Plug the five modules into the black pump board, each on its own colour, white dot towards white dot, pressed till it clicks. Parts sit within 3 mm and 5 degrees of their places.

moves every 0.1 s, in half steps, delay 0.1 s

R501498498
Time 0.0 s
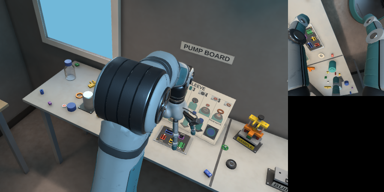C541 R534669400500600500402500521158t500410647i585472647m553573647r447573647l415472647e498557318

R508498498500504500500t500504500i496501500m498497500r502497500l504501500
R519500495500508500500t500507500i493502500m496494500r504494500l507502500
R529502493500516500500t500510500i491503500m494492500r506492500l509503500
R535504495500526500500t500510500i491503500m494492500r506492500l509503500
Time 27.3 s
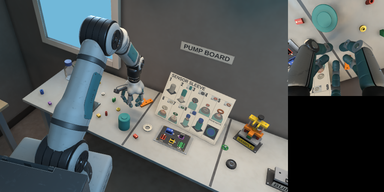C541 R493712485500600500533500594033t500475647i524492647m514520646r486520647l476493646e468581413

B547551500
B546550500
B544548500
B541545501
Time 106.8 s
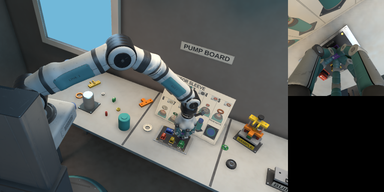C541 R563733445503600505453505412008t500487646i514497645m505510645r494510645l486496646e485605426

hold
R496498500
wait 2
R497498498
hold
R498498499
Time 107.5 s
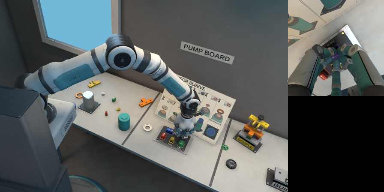C541 R562733445503600505453505412008t500487646i514497645m505510645r494510645l486496646e485604426

R500498500502498508500
R501500498506496515500
R501502498505498512500
R498504499
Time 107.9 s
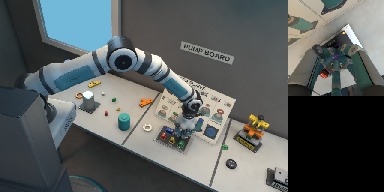C541 R563733445496600507454504411008t500487646i514497645m505510645r494510645l486496646e487608425

R498502499
R498502499
hold
R496502500
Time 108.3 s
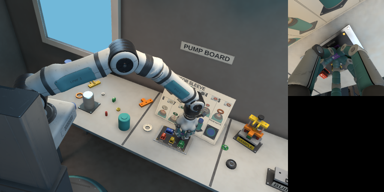C541 R563734446495600507454504411008t500487646i514497645m505510645r494510645l486496646e487609425

R497502498
R498504499
hold
R497504498
R497506498
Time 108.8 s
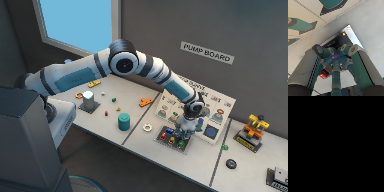C541 R563734446495600507454504411008t500487646i514497645m505510645r494510645l486496646e487609425

hold
hold
R498504499
R498502499
hold
R499502497
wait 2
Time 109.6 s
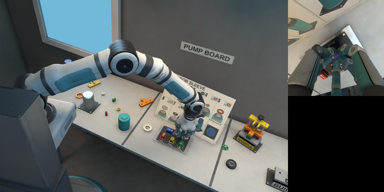C541 R563734446495600508454504411008t500487646i514497645m505510645r494510645l485496646e487610425

R499504497t500523484m484474475r518474475l531510476
hold
R499506497
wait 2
R498498499
R497494498498498499500
R496494500497496494500
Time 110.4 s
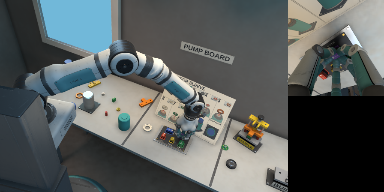C541 R563734445495600507454504411008t500487646i514497645m505510645r494510645l485497646e487609425

R496496500493492487500
R496496500490490485500
R496498500492492486500
R497498501496496491500
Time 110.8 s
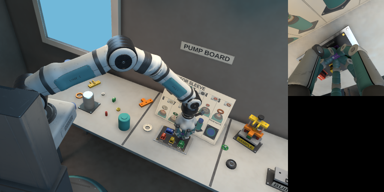C541 R563734445503600502460503408008t500487646i514497645m505510645r494510645l485497646e485605427

R498496499498498496500
R498498499
hold
hold
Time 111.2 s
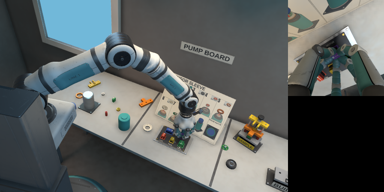C541 R563734445506600501461503408008t500487646i514497645m505510645r494510645l485497646e484604427

R498498499500502500500
R497500501
R497502501500502500500
R498502499
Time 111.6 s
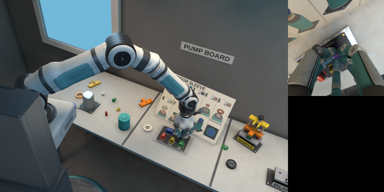C541 R563734446506600500460503408008t500487646i514497645m505510645r494510645l485497646e484604427

R498502499
R496504500
R498504499
hold
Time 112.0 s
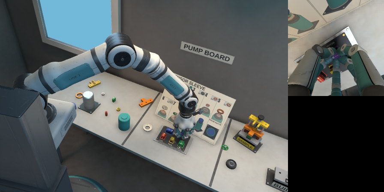C541 R563734446506600500460503408008t500487646i514497645m505510645r494510645l485497646e484605427

hold
R498504499
hold
R498506499
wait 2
R498504499502500501500
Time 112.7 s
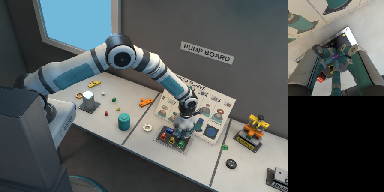C541 R563735446506600501460503408008t500487646i514497645m505510645r494510645l485497646e484605427

R497502501501502503500
R497502501501502503500t501523484i468509475m483473474l531509476
R496502500502500504500
R496502500502500504500
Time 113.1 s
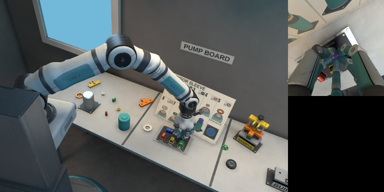C541 R563735446504600502459503409008t500487646i514497645m505510645r494510645l485496646e485606427

R496502500501502503500
R496502500501502503500
R495504502502500504500
hold
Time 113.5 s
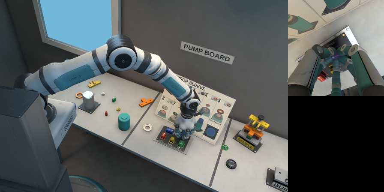C541 R563734446502600503458504409008t500487646i514497645m505510645r494510645l486496646e485606426

hold
hold
R496506500
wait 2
R495504502
hold
R494504503
hold
R492504502
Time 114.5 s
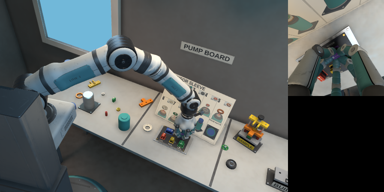C541 R563734446502600503458504409008t500487646i514497645m505510645r494510645l486496646e485606426

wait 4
R495504502t501523485i468509474l531509477
R496504500
R498502499
R498504499
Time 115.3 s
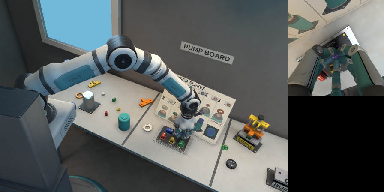C541 R563734446502600503458504409008t500487646i514497645m505510645r494510645l485496646e485606426

hold
R498506499
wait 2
R499508497
R499510497
R499514497
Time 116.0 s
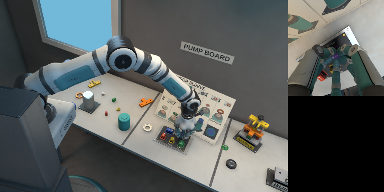C541 R563735446501600503458504409008t500487646i514497645m505510644r494510645l485496646e486607426

R497518498
R497522498t500524484i469509477m484475477l533509475
R495526497
R495530497
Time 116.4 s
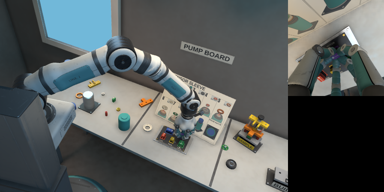C541 R563735446502600504458504409008t500487646i513497645m505510644r494510645l485496646e486607426

R495534497
R495534497
hold
hold
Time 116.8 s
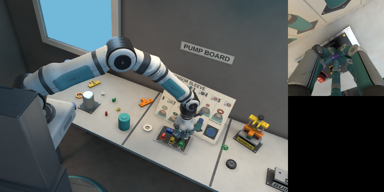C541 R563736446502600504458504409008t500487646i514497645m505510644r493509645l486496646e486607426

R497514498t500519488i476507483m488480484r514480483l525508482
R496502500t500507496i491503495m495493495r505493495l509503495
R496500500t500499500i499500500m500500499r500499500l500500501
Ri500499500m500500499r500500499l500499500
